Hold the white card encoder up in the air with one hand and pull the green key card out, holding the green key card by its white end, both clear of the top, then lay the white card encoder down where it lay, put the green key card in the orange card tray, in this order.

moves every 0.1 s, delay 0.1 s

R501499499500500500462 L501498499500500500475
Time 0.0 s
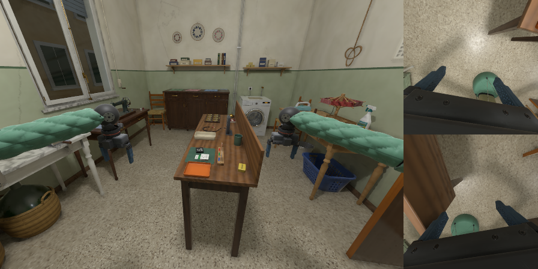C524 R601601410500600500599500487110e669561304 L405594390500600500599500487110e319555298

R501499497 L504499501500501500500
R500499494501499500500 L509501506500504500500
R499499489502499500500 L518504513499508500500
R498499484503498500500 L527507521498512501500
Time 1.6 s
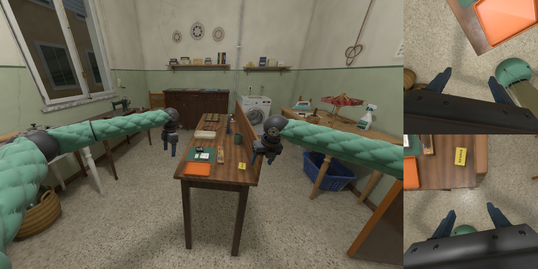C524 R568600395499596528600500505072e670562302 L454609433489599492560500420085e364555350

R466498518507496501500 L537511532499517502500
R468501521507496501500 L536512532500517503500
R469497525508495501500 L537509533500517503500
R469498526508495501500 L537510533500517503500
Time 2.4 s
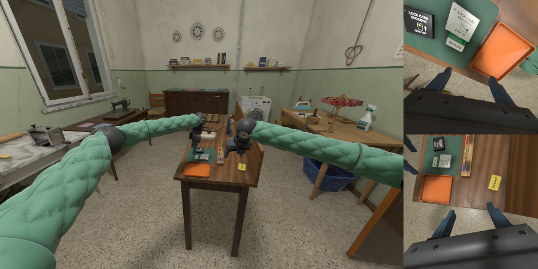C524 R540602415491588546598500519072e652565321 L487621463479598497512499401085e409558370

R480497524506496501500 L531519529501515502500
R484498519505497501500 L528523526501513502500
R488498513504498501500 L521521519502510502500
R493498508503499501500 L512513512502507501500
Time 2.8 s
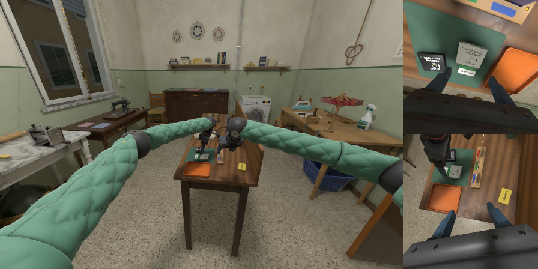C524 R532602425487584552597500524072e644567327 L500631475475597501490498400085e434563373

R494497504 L505506506
L501502501501501500500
hold
hold
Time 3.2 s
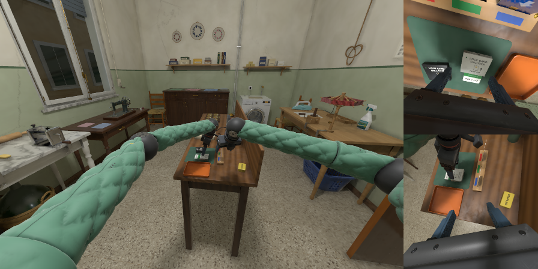C524 R530601427486583554597500525072e643568329 L503634478474597503486500401085e441566373

hold
R499499499
hold
R498497498
L499498498
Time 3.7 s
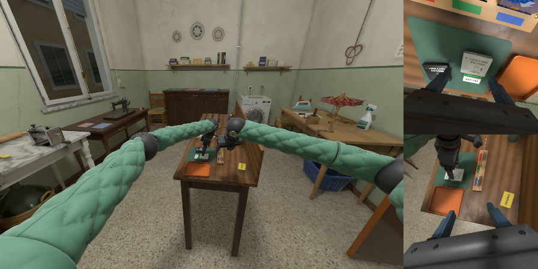C524 R530601427486583554597500525072e643568329 L503634478474597504486500401085e441566373

Le518504499
hold
hold
L498502497
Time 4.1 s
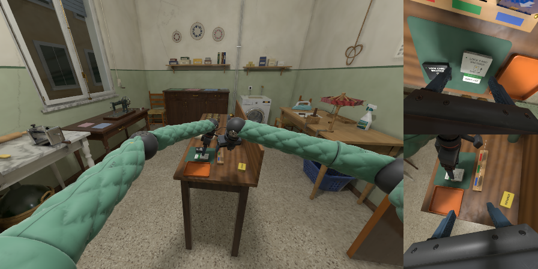C524 R530601427486583554597500525072e643568329 L503634478474597504486500401085e441565373

R498499499 L497506496
L496511495
L496514495
L496514496
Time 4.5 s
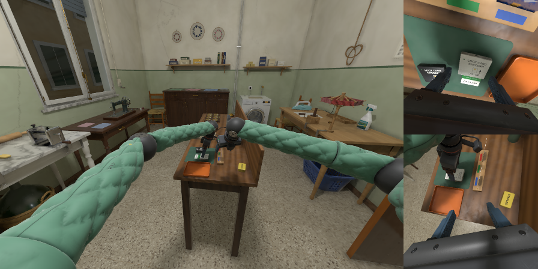C524 R530601427486583554597500525072e643568329 L502638477474597504486500401085e440566373

L497511497
L497507498
L498504499
hold
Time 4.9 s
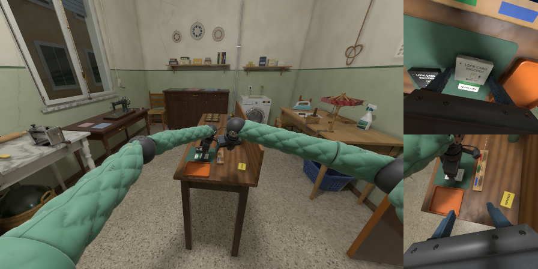C524 R530601427486583554597500525072e643568329 L501643476474597504486500401085e438570373

L499499498500501500500
hold
L499499499500500500500
hold
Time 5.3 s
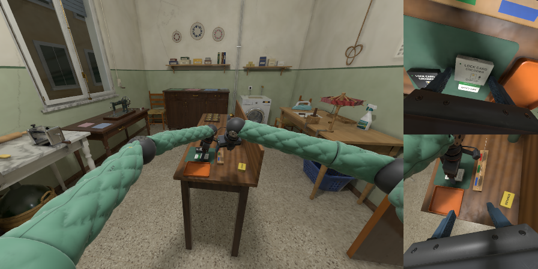C524 R530601427486583554597500525072e643568329 L501643476474597504485500401085e438570373

hold
L499498498500500500476
hold
hold
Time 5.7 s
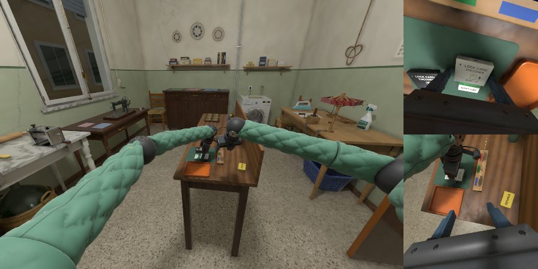C524 R530601427486583554597500525072e643568329 L501643476474597504485500401075e439570373

L498498499
L498497499
L499493499
R498498499 L499489498500499500500
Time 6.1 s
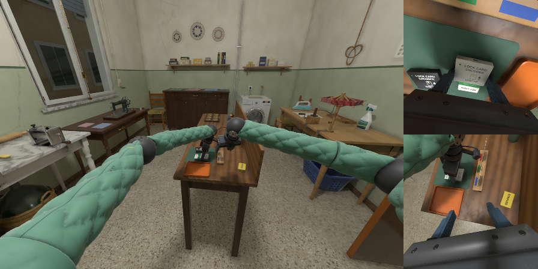C524 R530601427486583554597500525072e643568329 L501643476474597504485500401069e439570373

R497498499501499500500 L499483496500496500500
R496498499 L499479494500492500500e514495499
R496498500 L498479492500487500500
R495498500501500500500 L498481490500483500500
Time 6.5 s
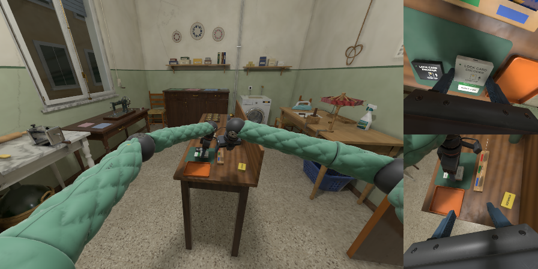C524 R529601427486583554597500525072e643568329 L501637475474596502494500400069e438567373

R494499500501499500500 L498485488500482500500
R493499500501499501500 L499484489500482499500
R492498501502499501500 L498484489500482499500
R492498501502499500500 L498485489500481500500
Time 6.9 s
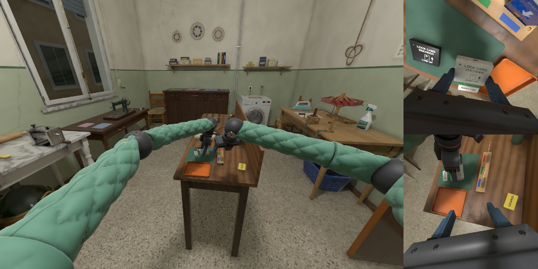C524 R527601428484582555596500526072e641569330 L501630471475597495521500402069e436564373

R491498501502499500500e491502506 L498488489500481500500e511501501
R490498501502499500500e493503505 L498491489499482500500
R489498501502498501500e491505506 L498492489500481500500
R488499501502498501500 L499494489500481500500
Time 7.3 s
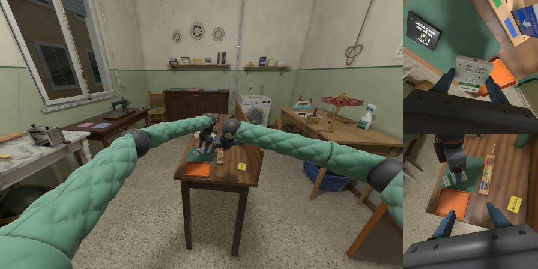C524 R523601429483580558596500528072e640569331 L500626466477597488548500412069e433562373

R489500501503498501500 L499496489500482500500
R489500502503498501500 L499496489500482500500
R488500502503498501500 L498495489500481500500
R488501501503498501500 L498495489499481499500
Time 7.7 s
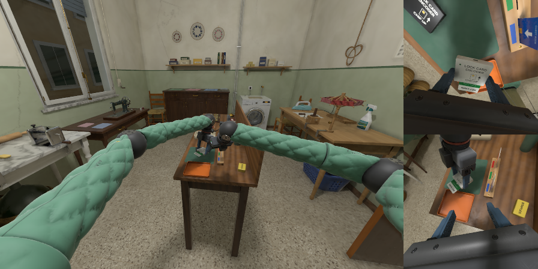C524 R518602430480577560595500531072e638570332 L500625462481597482571501430069e430563373

R488502501 L499496489499482499500
R488502501502499500500 L500496490500482500500e503505499
R489501501503498501500e491506505 L499495490500482500500e503504501
R491501501503498501500 L499494490500482500500e502506500
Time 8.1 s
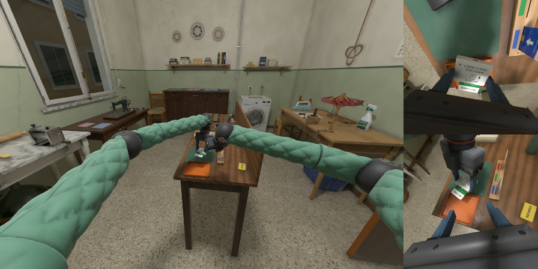C524 R513603431478575562594500533072e635572334 L500623458487597477588500452069e425564372

R491501501502499501500 L500495489500481500500e501508500
R491503501502499501500 L500497490500482500500e500507499
R493502501 L500496490500482500500
R493502501502499500500 L500494490500481500500
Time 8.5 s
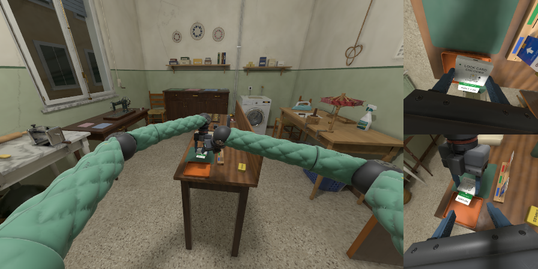C524 R510605432476573564594500535072e633573335 L500622454494597475598501479069e420565372

R494502500 L499495490500481499500
R495502499501499501500 L499495490500482499500
R496501500501499501500 L500495490500482500500
R497500500 L500495491500482500500e498503500
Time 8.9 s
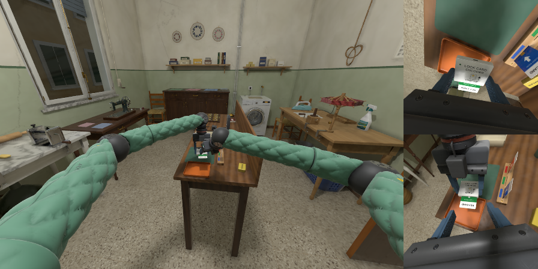C524 R508606432474572565593500536072e632575336 L500620450502597475600500507069e413566370

R497500499 L501495491500482500500
R497500499501500500500 L500495492500484500500
L500496493500488500500
L500497496500492499500
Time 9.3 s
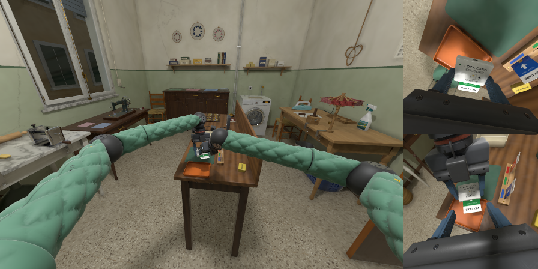C524 R506607433474571566593500537072e631576336 L500619447508597476595500532069e407567369

L500498497
R500499499
hold
hold
hold
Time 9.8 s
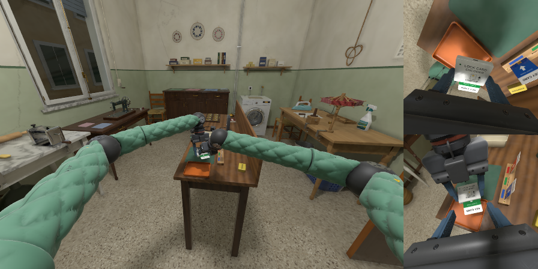C524 R506607433474571566593500537072e631576336 L500619446510597476593500537069e405567369

hold
R501498499 L501497498
R502497499
L501497498
R501498498
hold
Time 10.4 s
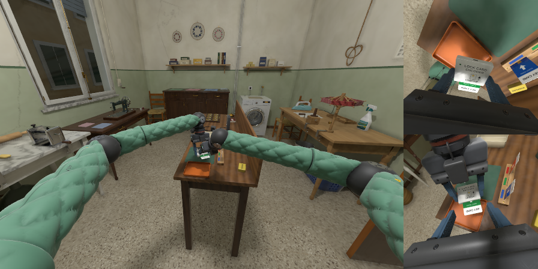C524 R506607433474571566593500537072e631576336 L500619446510597476593500537069e405567369

hold
R500503501
R499508503 L500498499
R498513505500499501500
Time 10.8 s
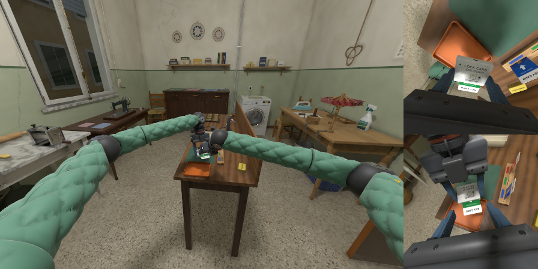C524 R506608433474571566593500537072e631576336 L500619446510597476593500537069e405567369

R497517507
R497517507e491509504
R497515505e491508504
R498507503
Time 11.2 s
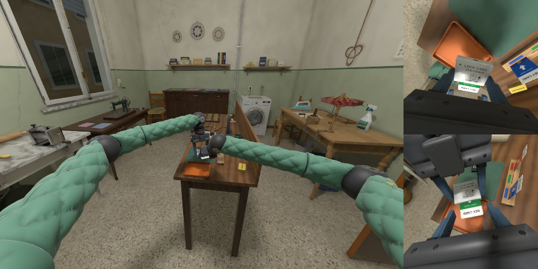C524 R505616437473571565593500537072e629580337 L500619446510597476593500537069e405567368

R500504501
hold
hold
R500498499
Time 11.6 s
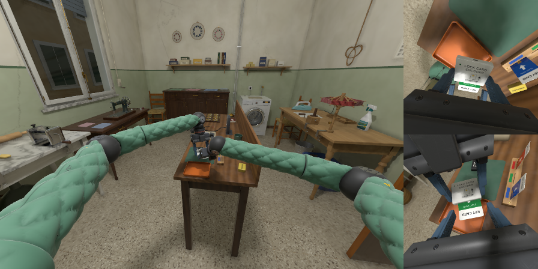C524 R505618437473571565593501538072e629581337 L500619446510597476593500537069e405567369

hold
hold
hold
R500498499500500500477
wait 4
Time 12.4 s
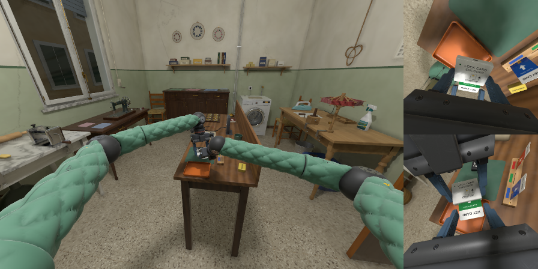C524 R505618437473571565593501538054e628581337 L500619446510597476593500537069e405567368

hold
R501498497500500500494
R502498495
R504498491
R506498486
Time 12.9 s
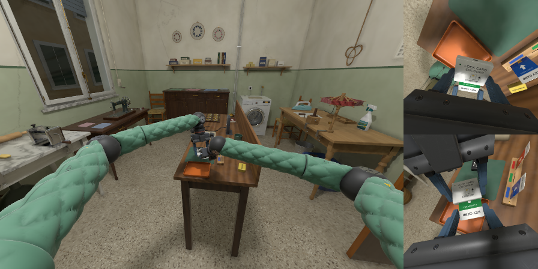C524 R505618436473571565593501538053e629581337 L500619446510597476593500537069e405567368

R507498483
R507498481
R507499480
R507499480
